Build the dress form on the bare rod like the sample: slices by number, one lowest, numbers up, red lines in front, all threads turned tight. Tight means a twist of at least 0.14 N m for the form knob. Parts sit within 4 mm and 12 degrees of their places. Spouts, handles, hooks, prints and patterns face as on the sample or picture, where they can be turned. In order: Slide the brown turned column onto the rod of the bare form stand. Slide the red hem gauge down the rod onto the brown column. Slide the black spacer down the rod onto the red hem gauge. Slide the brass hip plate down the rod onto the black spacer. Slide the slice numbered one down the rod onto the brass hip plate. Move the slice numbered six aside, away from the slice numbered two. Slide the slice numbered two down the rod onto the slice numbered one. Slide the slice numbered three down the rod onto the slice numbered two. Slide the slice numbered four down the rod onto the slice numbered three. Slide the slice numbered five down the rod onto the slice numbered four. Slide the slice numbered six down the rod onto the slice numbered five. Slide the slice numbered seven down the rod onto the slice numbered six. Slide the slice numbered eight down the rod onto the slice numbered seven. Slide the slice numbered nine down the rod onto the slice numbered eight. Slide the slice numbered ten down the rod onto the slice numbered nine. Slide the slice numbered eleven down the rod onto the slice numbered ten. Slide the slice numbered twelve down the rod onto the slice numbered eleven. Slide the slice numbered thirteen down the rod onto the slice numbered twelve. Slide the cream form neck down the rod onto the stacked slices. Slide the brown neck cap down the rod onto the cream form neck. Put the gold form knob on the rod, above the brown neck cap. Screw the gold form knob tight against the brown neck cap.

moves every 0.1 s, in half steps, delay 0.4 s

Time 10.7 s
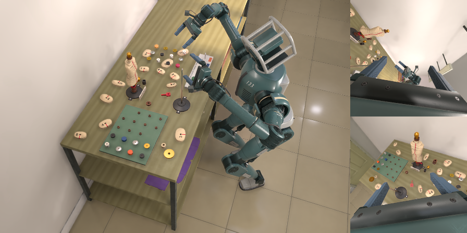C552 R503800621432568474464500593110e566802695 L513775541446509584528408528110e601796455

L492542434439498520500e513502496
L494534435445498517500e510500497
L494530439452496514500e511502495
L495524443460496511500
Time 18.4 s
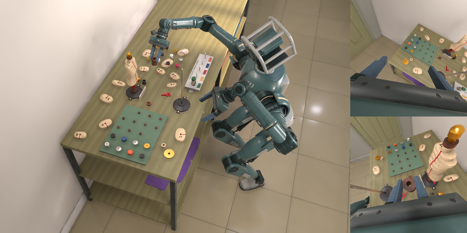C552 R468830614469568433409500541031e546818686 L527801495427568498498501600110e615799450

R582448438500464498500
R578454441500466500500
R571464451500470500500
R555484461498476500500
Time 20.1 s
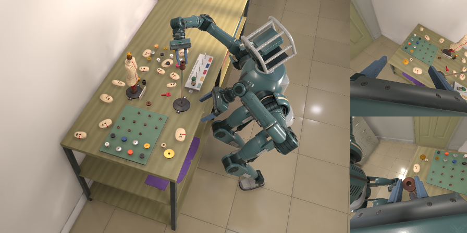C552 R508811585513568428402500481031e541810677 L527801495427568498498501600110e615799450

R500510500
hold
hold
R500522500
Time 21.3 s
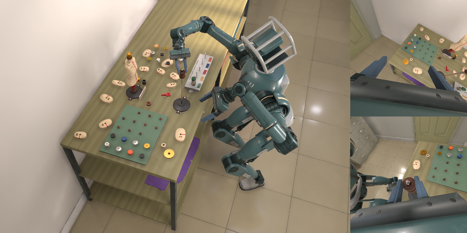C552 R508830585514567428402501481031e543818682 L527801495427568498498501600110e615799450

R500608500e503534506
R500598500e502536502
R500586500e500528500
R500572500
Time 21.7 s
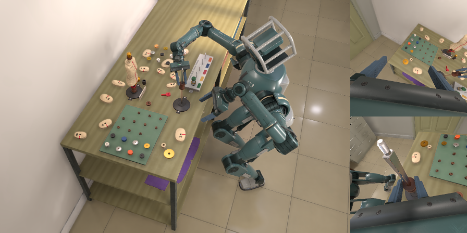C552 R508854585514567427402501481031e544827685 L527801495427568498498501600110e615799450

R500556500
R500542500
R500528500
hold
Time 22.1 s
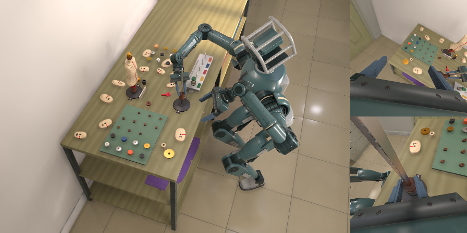C552 R508875585514567428402501481031e544834686 L527801495427568498498501600110e615799450

hold
hold
R500500500500500500515
hold
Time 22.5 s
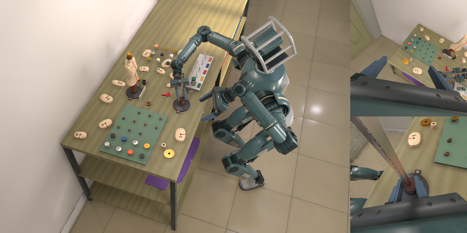C552 R508885585514567428402500481031e544838685 L527801495427568498498501600110e615799450

hold
hold
hold
hold
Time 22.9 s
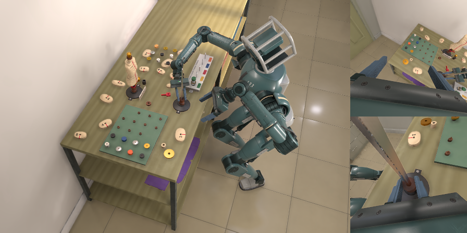C552 R508885585514567427402500481036e544838685 L527801495427568498498501600110e615799450

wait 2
R495484522500500500528
R490466543
R488452559500502502500
R484450566
R461466568500502500500
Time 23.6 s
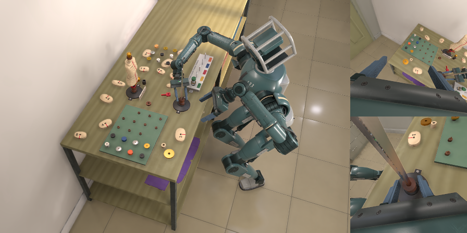C552 R508885585514567428402501481047e544838685 L527801495427568498498501600110e615799450

R436488562500504498500
R423512551500506498500
R424526541502508500500
R434534528e475504477
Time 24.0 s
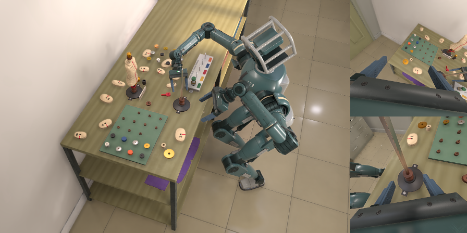C552 R504875598513568427402499482074e550835691 L527801495427568498498501600110e615799450

R447538518500506500500
R467538506
R484536498
R494522497
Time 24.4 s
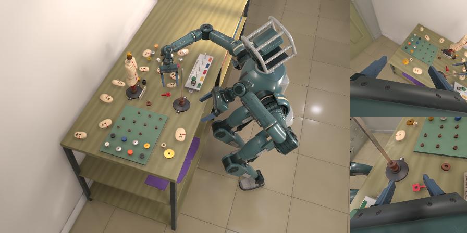C552 R488878608510568427401500487074e548836689 L527801495427568498498501600110e615799450

R498508498
hold
hold
R501518494
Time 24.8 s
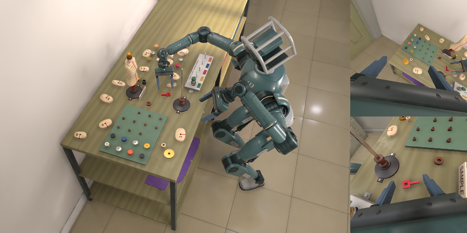C552 R482886609509568427401501489074e544838685 L527801495427568498498501600110e615800450

R502534486
R504540484
R502534488
R501528494
R500518498
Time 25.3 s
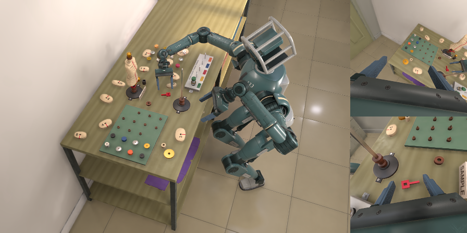C552 R482887609508568427401500489074e543839685 L527801495427568498498501600110e615800450

R500510500
hold
hold
hold
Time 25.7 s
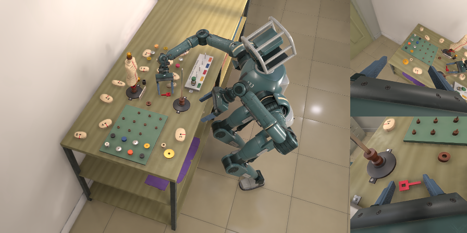C552 R483895606509568427401500489074e542842683 L527801495427568498498501600110e615800450

R500498502502500500460
R500498502502500500460
R500500500500500500460
R500502500500500500460
R500502500500500500490
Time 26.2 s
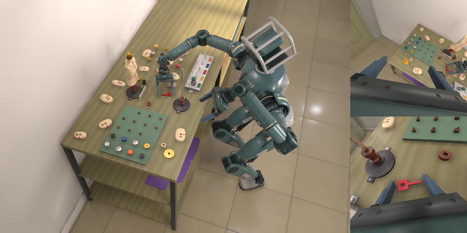C552 R483896606508568427401500489074e542843683 L527801495427568498498501600110e615800450

R500502500500500500490
R500502500500500500490
hold
hold
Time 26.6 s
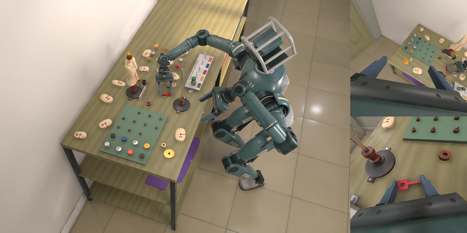C552 R483896606508568427401500489058e542843683 L527801495427568498498501600110e615800450

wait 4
R500474500
R500446500500504500500
R500436500500516502500
R502442500500530500500
R504446501500536500500
R506446501500536500500
R508446501500536500500
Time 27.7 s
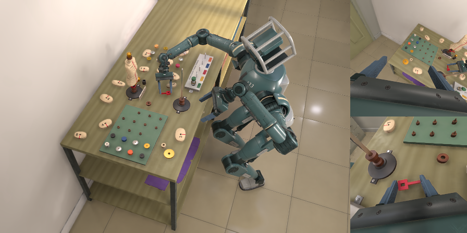C552 R483891606507568427400500490058e543841684 L527801495427568498498501600110e615800450

R508444501498536500500e533470524
R508444501498536500500e528468520
R508444501500538500500
R508446503500538500500
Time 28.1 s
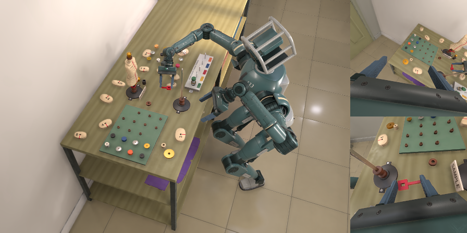C552 R483878607490569428401500514058e550835691 L527801495427568498498501600110e615800450

R508444503500538500500
R508444501498538500500
R506444501498538498500
R506444501500538498500
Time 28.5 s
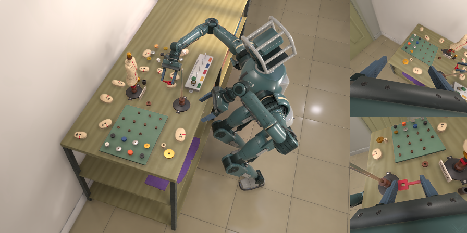C552 R485866607470568433408500540058e556829696 L527801495427568498498501600110e615799450

R508442501500538500500
R508442499500538500500
R508442497500536500500
R509442495500536500500
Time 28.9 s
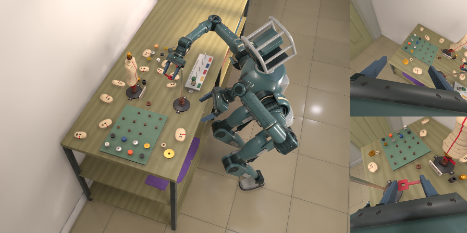C552 R487854607453567443423500563058e559825698 L527801495427568498498501600110e615799450

R511444495500538500500e481454475
R513442496500538500500
R513442492500538500500
R516442488498538500500
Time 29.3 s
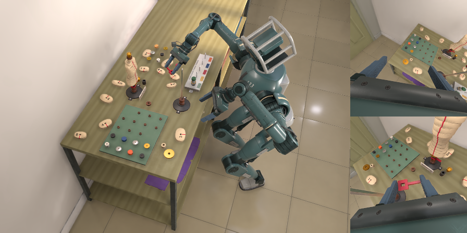C552 R489842607440568458443500582058e557820695 L527801495427568498498501600110e615799450

R516444484500538498500
R520446482500536498500
R523448477500536500500
R528454471500538500500
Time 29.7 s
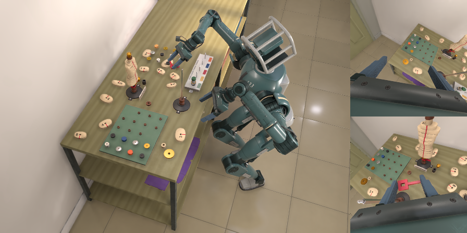C552 R491829606430567476467500594058e553810689 L527801495427568498498501600110e615799450

R535458466500538500500
R539470463500536500500e500434421
R541482461500536500500e514428421
R534506468500532500500e518440434
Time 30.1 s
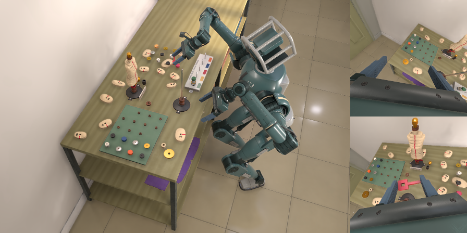C552 R496818602427568495494501600058e548798677 L527801495427568498498501600110e615799450

R525528479500524500500e514460451
R513534492500512500500e509478475
R504528497e507490493
R500518500498500500500
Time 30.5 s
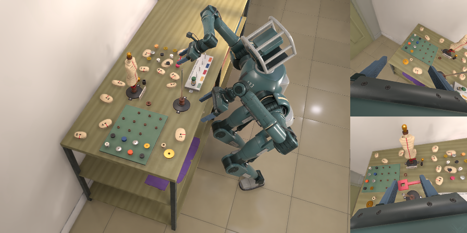C552 R504811594428568515521501598058e547784661 L527801495427568498498501600110e615799450

hold
R500500500
hold
hold
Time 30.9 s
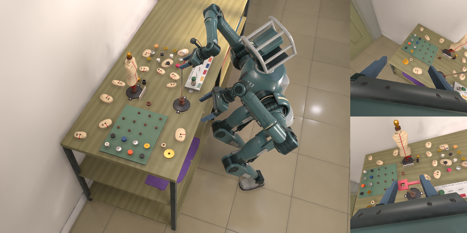C552 R507817592430568523532501595058e550778654 L527801495427568498498501600110e615799450

hold
R498504500
R498510500
R500514500
R500514500
R500512500
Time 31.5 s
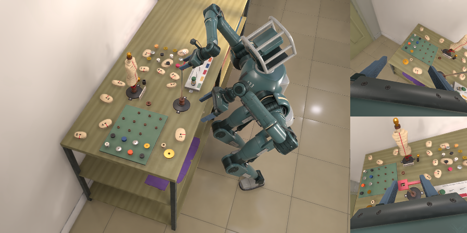C552 R507818591430568523532501595058e550778654 L527801495427568498498501600110e615799450

R500512500
hold
hold
hold
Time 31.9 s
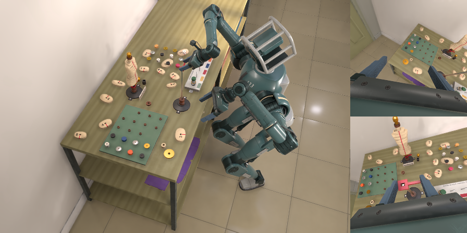C552 R507820591430568523532501595058e549779654 L527801495427568498498501600110e615799450

R500504500
R500510500
R500530500
R500550500
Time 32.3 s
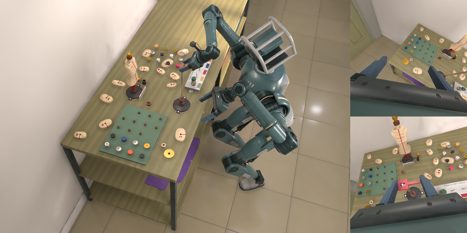C552 R507822591430568523532501595058e549779654 L527801495427568498498501600110e615799450

R500574500
R500590500e475522487
R500604500e470528482
R502610500e465536477
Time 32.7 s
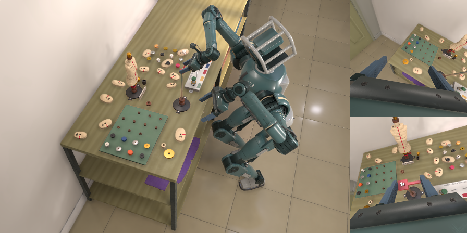C552 R507826591430568523532501595058e548780654 L527801495427568498498501600110e615799450

R502614500e461542473
R500610500e461544471
R500600500e465546471
R502590500e469544472
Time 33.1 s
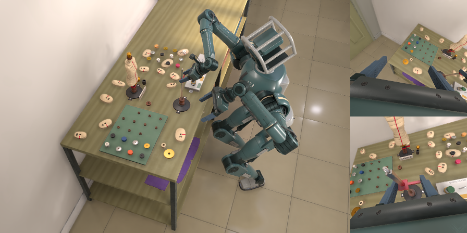C552 R507846591430568523532501595058e542785652 L527801495427568498498501600110e615799450

R502574500e475540477
R500560500e480532481
R500544500
R500528500
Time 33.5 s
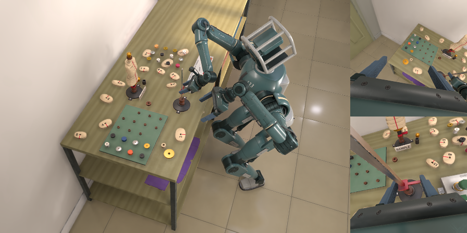C552 R507869591431568523532501595058e534795645 L527801495427568498498501600110e615799450

R500512500
hold
hold
R500502500500500498513
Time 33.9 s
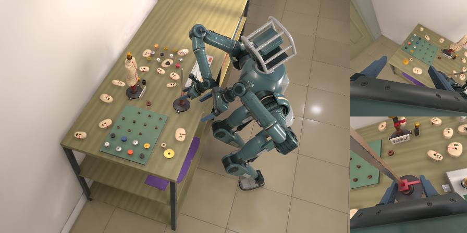C552 R508881591431569522532501595058e530802641 L527801495427568498498501600110e615799450

hold
R500500500
hold
hold
